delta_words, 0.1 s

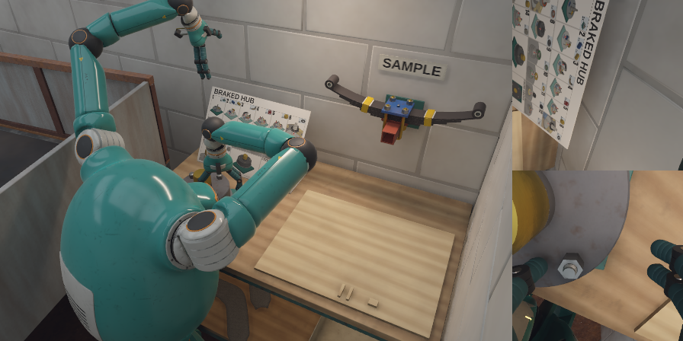R -147 892 1067, 1 100 0, 99 -1 13, 89, tips 0 -53 145, 12 53 147, -12 52 147. L -169 571 1396, 28 87 40, 26 -47 84, 126, tips 0 86 138, 12 -85 140, -12 -86 139. Base. Camera 1010, -2 61 79, 100 4 0

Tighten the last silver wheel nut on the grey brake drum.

R left 13 near 4 ccw 6 close 14t500504500i500489500m500488500 L right 0t500500500i500501501m500500500
